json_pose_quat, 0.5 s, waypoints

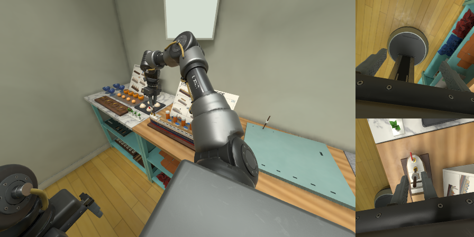R 559 -632 177, 16 -2 -99, -14 -99 0, 27. L 317 -20 189, 0 0 -100, 0 -100 0, 110. Base. Head -63 35. Camera 90 -79 552, 37 -73 -58, -89 -45 0
{"right": {"position": [0.559, -0.632, 0.177], "rotation": [0.006, 0.994, -0.071, 0.079], "gripper": 0.027}, "left": {"position": [0.317, -0.020, 0.189], "rotation": [0.000, -1.000, 0.000, 0.000], "gripper": 0.110}, "base": [0.000, 0.000, 0.000], "head": [-1.099, 0.619]}

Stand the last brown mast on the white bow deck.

{"right": {"position": [0.556, -0.631, 0.211]}}
